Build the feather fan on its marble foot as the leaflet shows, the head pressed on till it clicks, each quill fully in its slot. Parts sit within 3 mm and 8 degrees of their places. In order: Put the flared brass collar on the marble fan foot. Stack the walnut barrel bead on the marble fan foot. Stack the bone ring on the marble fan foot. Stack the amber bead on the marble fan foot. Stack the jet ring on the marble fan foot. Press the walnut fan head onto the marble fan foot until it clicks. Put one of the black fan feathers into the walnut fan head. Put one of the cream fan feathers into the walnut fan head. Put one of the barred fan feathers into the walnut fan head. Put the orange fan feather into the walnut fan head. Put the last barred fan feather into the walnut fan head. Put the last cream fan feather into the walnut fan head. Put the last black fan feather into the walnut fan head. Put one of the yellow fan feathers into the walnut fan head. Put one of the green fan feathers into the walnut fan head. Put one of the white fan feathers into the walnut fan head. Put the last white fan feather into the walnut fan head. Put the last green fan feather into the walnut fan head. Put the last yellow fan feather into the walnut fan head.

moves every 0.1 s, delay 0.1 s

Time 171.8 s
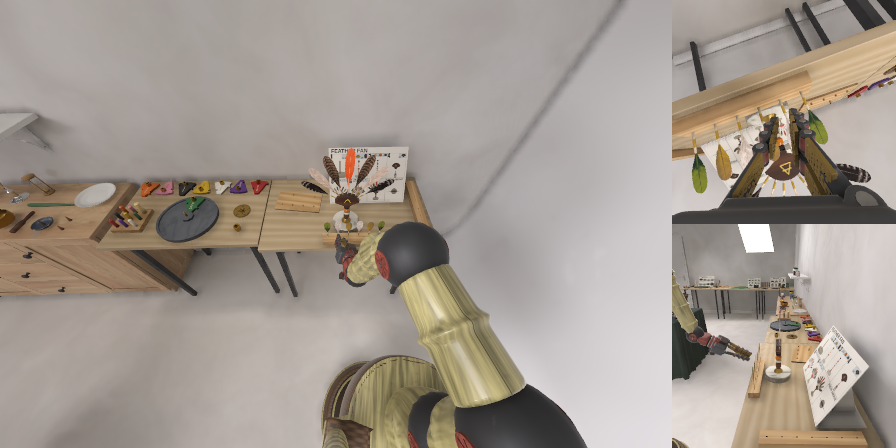C552 R508710393485547587404472498017e530580296

R513511506516500487500
R514511506515501487500
R514511507515501487500
R513511507514502487500
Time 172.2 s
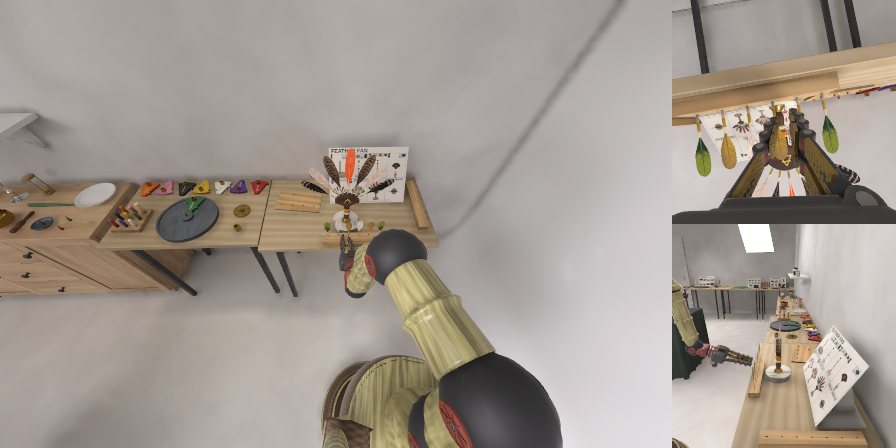C552 R514715396492529595400492494017e528594303

R510509505512502490500
R506506503509502493500
R504502501505501496500
hold
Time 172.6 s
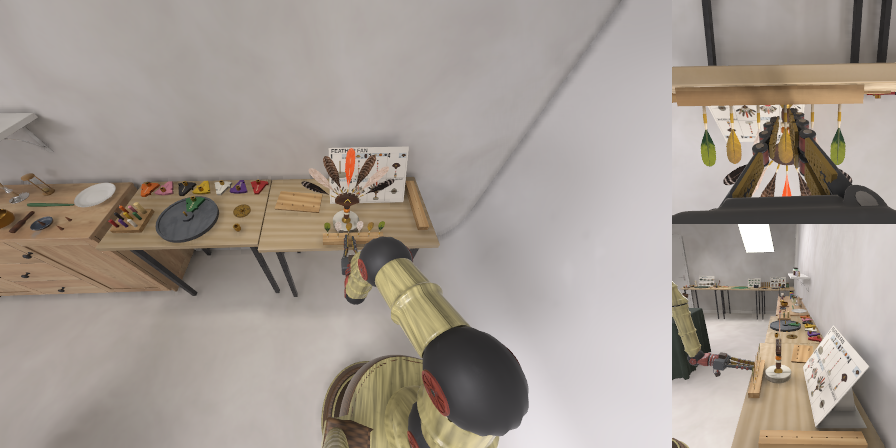C552 R517718398497517598400505497017e527604306

R501498499
hold
R500499499
Re504504486
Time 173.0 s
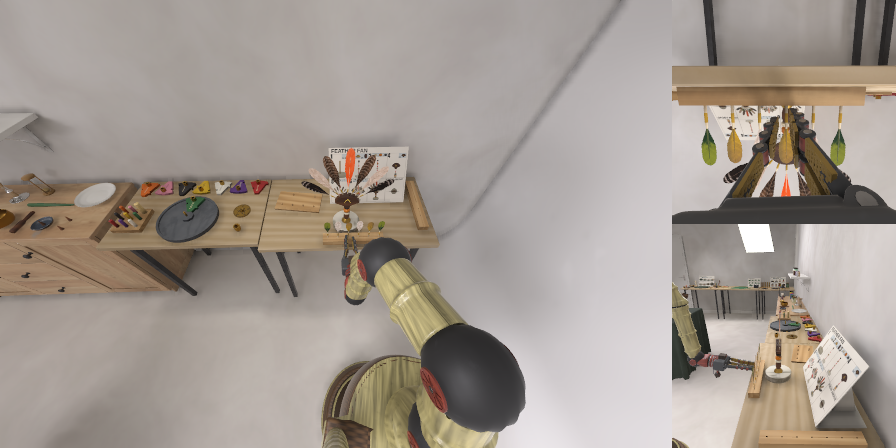C552 R517718398497517599400505497017e527605307

Re504504486
hold
hold
hold
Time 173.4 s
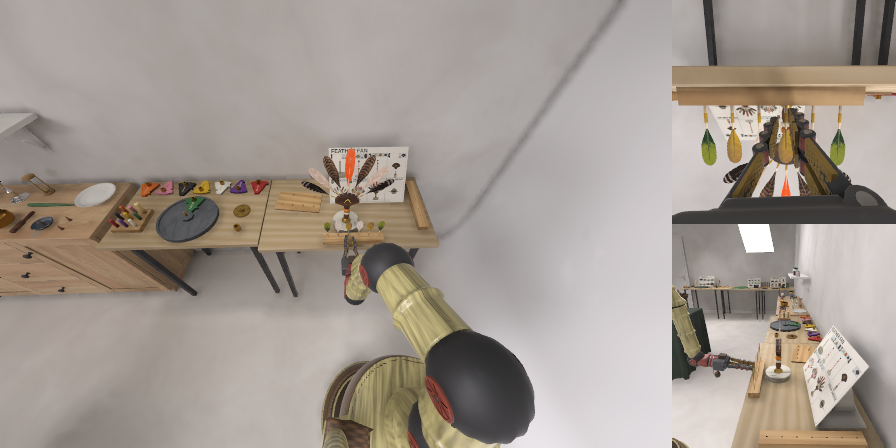C552 R517718398497517599400505497017e527605304

hold
hold
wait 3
R501497499
hold
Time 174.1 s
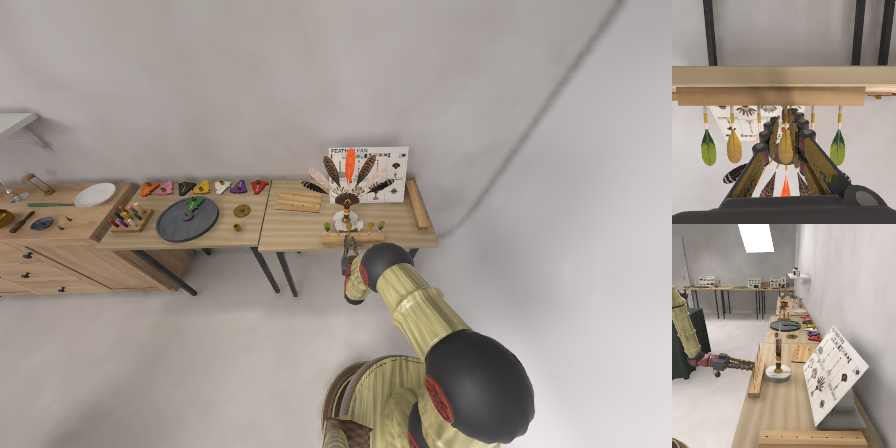C552 R517718398497517598400505497017e527605304

hold
hold
R499498506
R497498514
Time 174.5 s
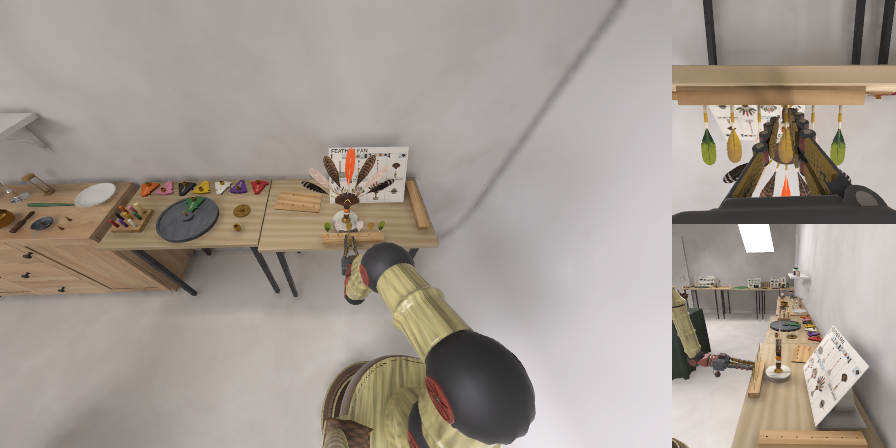C552 R517718398497517599400505496017e527605304

R497497517
R499498513
R500497506
hold
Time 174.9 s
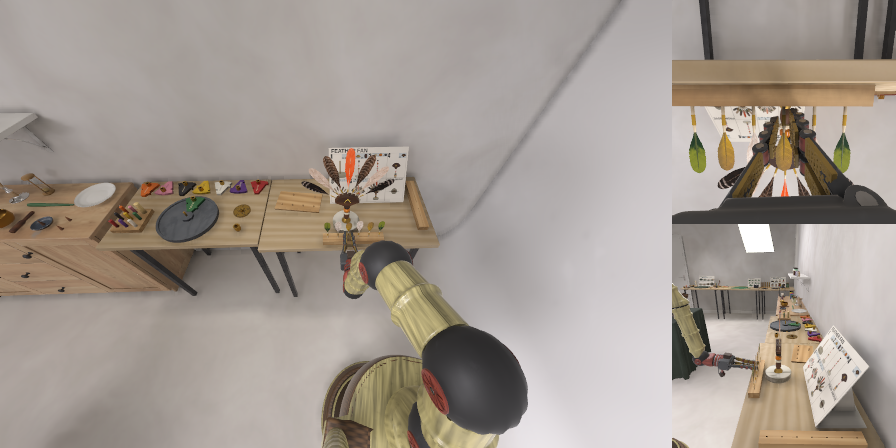C552 R516718404497517599400505497017e528606306

hold
hold
R501499499500500500483
hold
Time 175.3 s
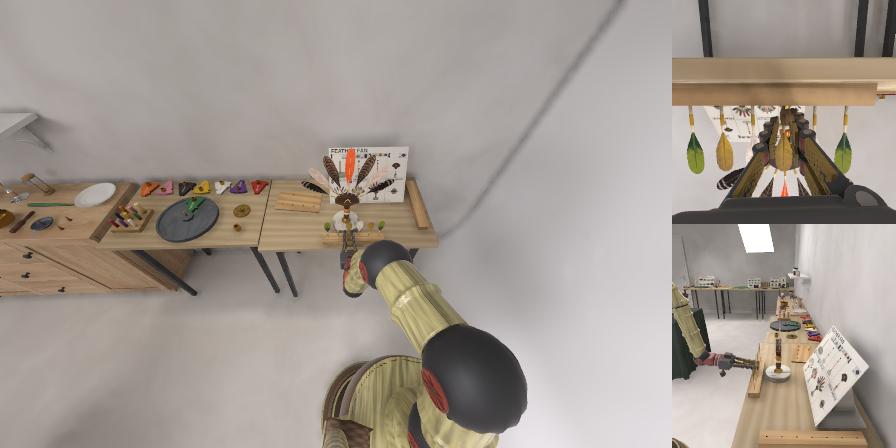C552 R516718405497517599400505497017e528606306

hold
hold
hold
hold
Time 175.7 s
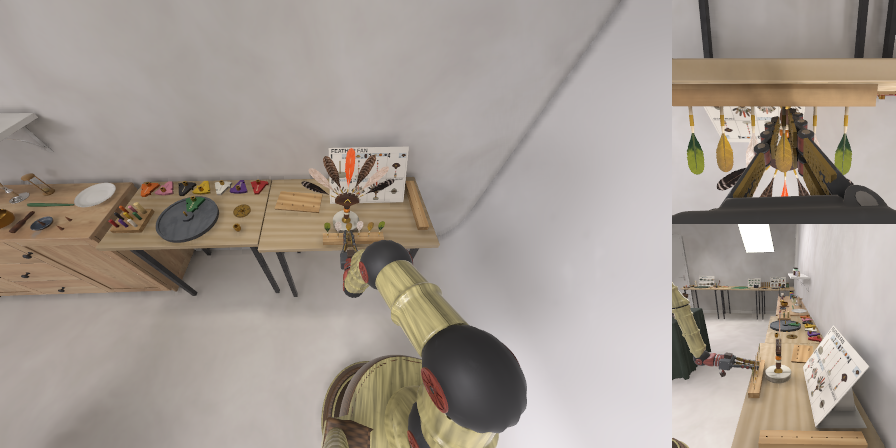C552 R516718405497517599400505497007e528606306

hold
hold
hold
hold
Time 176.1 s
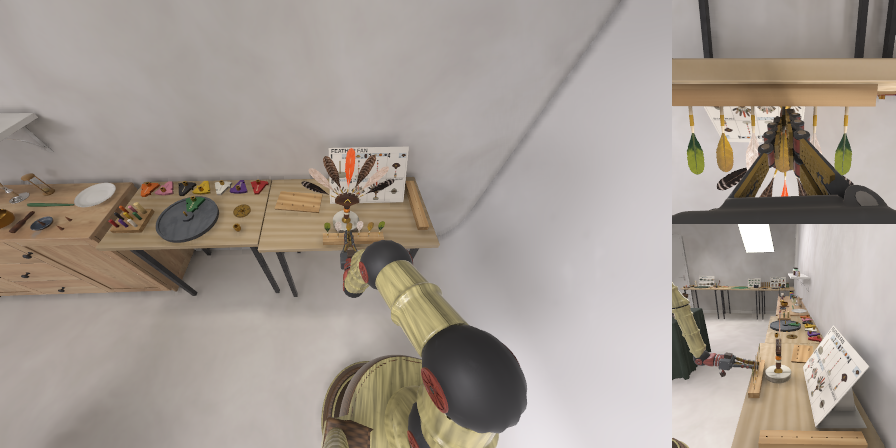C552 R516718405497517599400505497006e528606306

R500491499
R500484499
R501477499
R501474499500500501500
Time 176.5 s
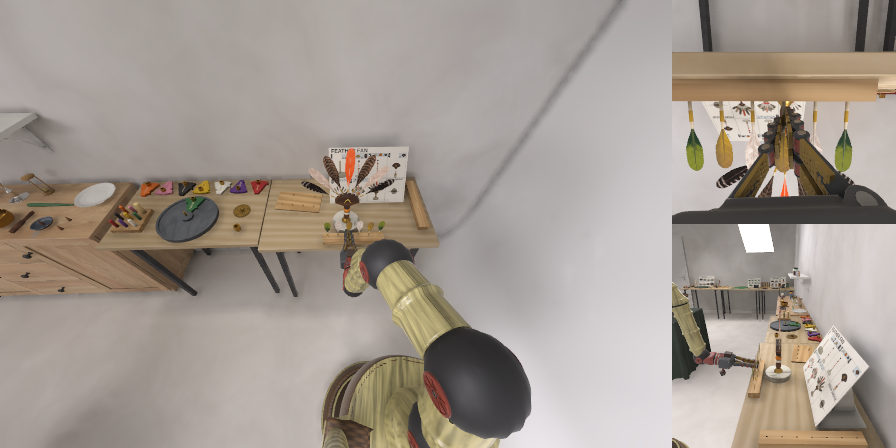C552 R516714404497517598400505497005e528602304

R501466497500500506500e507476484
R502458496499500512500
R505453499499499516500
R508454504499499519500
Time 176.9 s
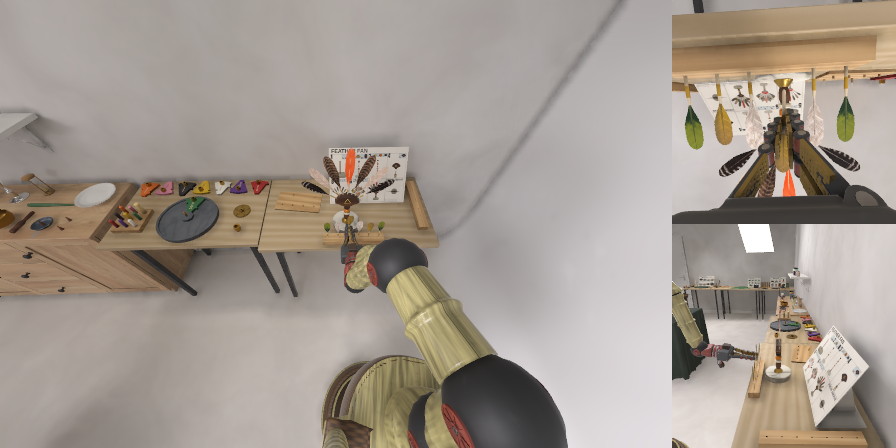C552 R516700404495518598400493496005e532589296

R515458514500499520500
R522461522500500519500
R528466529499500519500
R532469532499500520500
